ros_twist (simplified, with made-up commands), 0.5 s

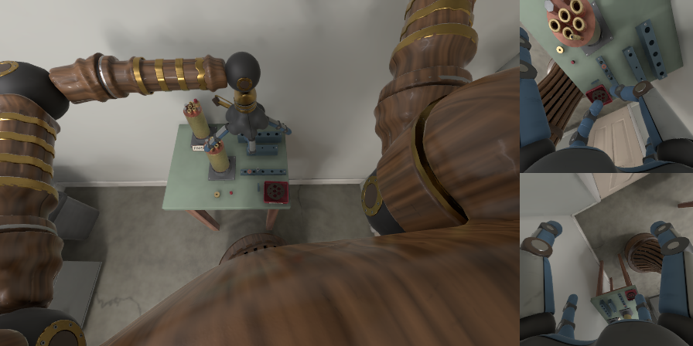R 108 -752 427, 0 0 -100, 0 100 0, 195, tips 0 -110 179, 109 0 179, 0 109 179, -109 0 179. L 476 -138 240, 0 0 -100, 99 -13 0, 26, tips 0 23 179, 146 0 157, 0 -23 179, -146 0 157. Base. Camera 93 -27 827, 40 -16 -91, -37 -93 0

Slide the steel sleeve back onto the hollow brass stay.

right_twist: {linear: {x: 0.000, y: 0.000, z: 0.000}, angular: {x: 0.00, y: 0.00, z: 0.00}}
right_gripper: {position: 0.195}
right_thumb: {thumb_x: 0.000, thumb_y: 0.000, thumb_z: 0.000}
right_index: {index_x: 0.000, index_y: 0.000, index_z: 0.000}
right_middle: {middle_x: 0.000, middle_y: 0.000, middle_z: 0.000}
right_ring: {ring_x: 0.000, ring_y: 0.000, ring_z: 0.000}
left_twist: {linear: {x: -0.029, y: -0.048, z: -0.214}, angular: {x: 0.02, y: 0.00, z: 0.21}}
left_gripper: {position: 0.026}
left_thumb: {thumb_x: 0.000, thumb_y: 0.000, thumb_z: 0.000}
left_index: {index_x: 0.000, index_y: 0.000, index_z: 0.000}
left_middle: {middle_x: 0.000, middle_y: 0.000, middle_z: 0.000}
left_ring: {ring_x: 0.000, ring_y: 0.000, ring_z: 0.000}
cmd_vel: {linear: {x: 0.000, y: 0.000}, angular: {z: 0.000}}
